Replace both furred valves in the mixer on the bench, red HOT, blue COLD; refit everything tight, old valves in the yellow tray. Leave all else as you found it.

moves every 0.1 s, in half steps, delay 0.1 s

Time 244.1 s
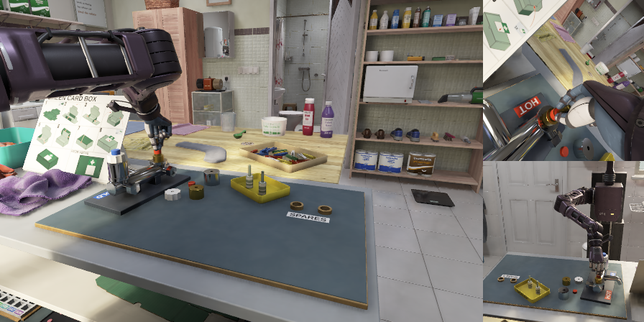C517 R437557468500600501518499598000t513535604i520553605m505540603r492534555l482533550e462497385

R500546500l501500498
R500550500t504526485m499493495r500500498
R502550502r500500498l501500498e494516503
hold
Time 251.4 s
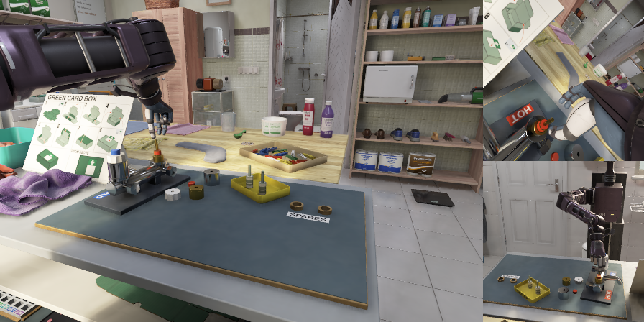C517 R438547472500600500517500598042t513512604i520567606m505566605r492534554l482533548e459493386

R499498527r500500501l500500501
R498502531l500500501
R498510521
R499514506
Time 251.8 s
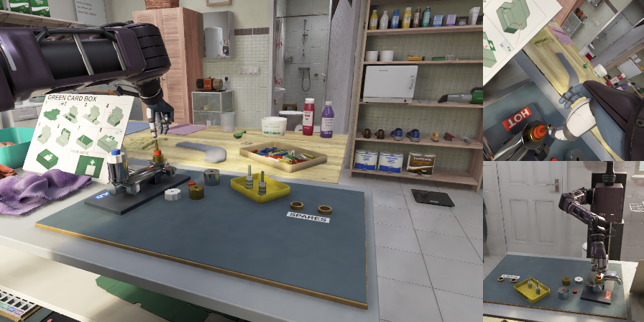C517 R438547476500600500517500598042t513512604i520567606m505566605r492534555l482533549e455494389

R500514500l500500501
R500512498
R499514496
R501516496t500502500l501499500
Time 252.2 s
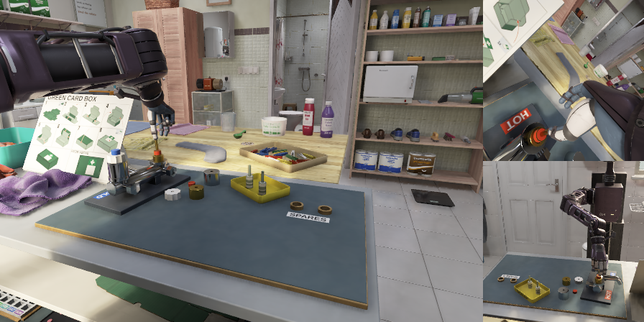C517 R438549476500600500517500598043t513511604i520567606m505566605r492534556l482533550e454496390

R503518495
R504520497
R504524497t499500501
Rt499499501
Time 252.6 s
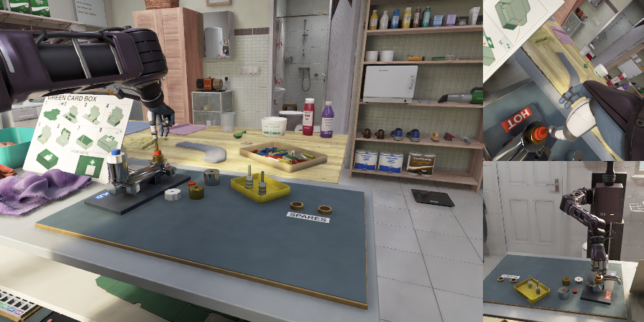C517 R438549476500600500517500598040t514513604i520567606m505566605r492534556l482533550e455496389

Rt498498501
hold
Rt498496502
R502524502
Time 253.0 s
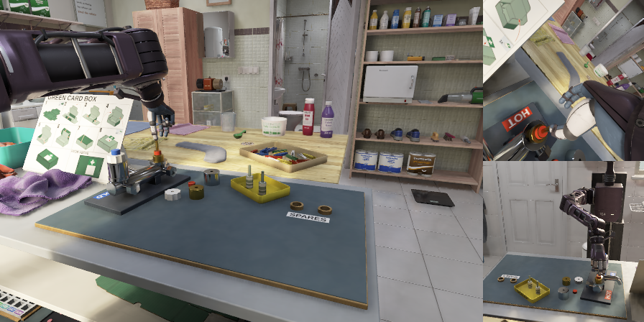C517 R438549475500600499517501598039t513515604i520567606m505566605r492534556l482532550e455496389

Rt498495502
R504526499t499495501
hold
R506526497t501496500
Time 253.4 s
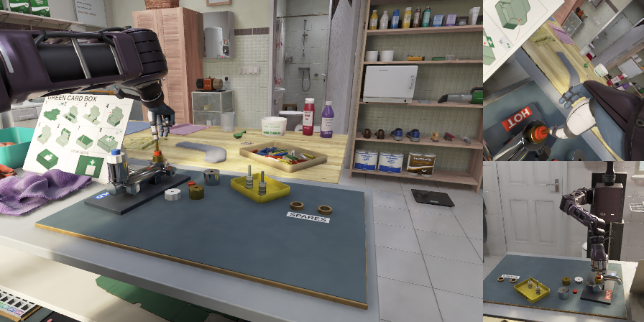C517 R438549475500600499517501598041t511513605i520567606m505566605r492534556l482532550e455496389

R507526497
Re507504497
Rt500494500
hold
